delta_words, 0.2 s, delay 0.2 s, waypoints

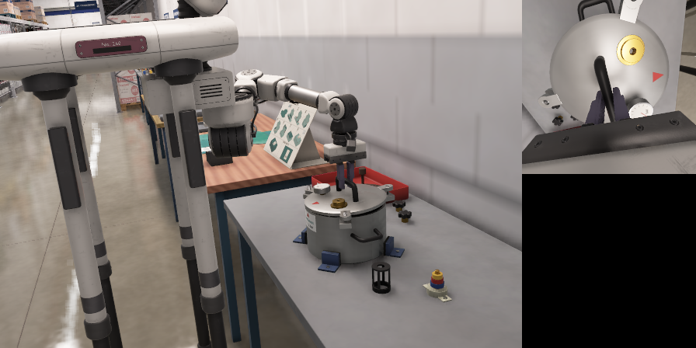R 205 463 1363, 0 100 -1, -96 -1 -28, 16. Base. Camera 660, -3 29 96, 100 9 0

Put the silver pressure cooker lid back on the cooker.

R right 3 down 8 away 1 tipaway 0 close 16 B500500500
